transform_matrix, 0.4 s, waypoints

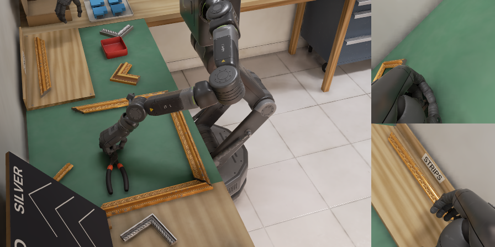R 526 -328 143, 0 0 -100, 91 42 0, 61, tips 15 9 124, 21 85 125, 4 84 125, -13 85 122, -28 87 109. L 489 411 -4, 0 0 -100, -99 11 0, 0, tips 18 -38 105, 19 -51 106, 6 -44 68, -10 -40 60, -21 -40 54. Base. Camera 551 1482 1109, -22 -70 -69, -95 30 0
right matrix: -0.422 0.906 0.002 0.526 0.906 0.422 0.001 -0.328 0.000 0.002 -1.000 0.143; gripper: 0.061; thumb: 0.015 0.009 0.124; index: 0.021 0.085 0.125; middle: 0.004 0.084 0.125; ring: -0.013 0.085 0.122; little: -0.028 0.087 0.109
left matrix: -0.112 -0.994 0.004 0.489 -0.994 0.112 0.002 0.411 -0.002 -0.004 -1.000 -0.004; gripper: 0.000; thumb: 0.018 -0.038 0.105; index: 0.019 -0.051 0.106; middle: 0.006 -0.044 0.068; ring: -0.010 -0.040 0.060; little: -0.021 -0.040 0.054
base: 0.000 0.000 0.000

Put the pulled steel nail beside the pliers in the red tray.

right matrix: -0.422 0.906 0.001 0.526 0.906 0.422 0.001 -0.328 0.000 0.001 -1.000 0.143; little: -0.028 0.088 0.110
left matrix: -0.112 -0.994 0.004 0.488 -0.994 0.112 0.002 0.406 -0.002 -0.004 -1.000 0.013; thumb: 0.018 -0.041 0.105; index: 0.019 -0.050 0.107; middle: 0.006 -0.044 0.066; ring: -0.010 -0.041 0.060; little: -0.021 -0.041 0.054
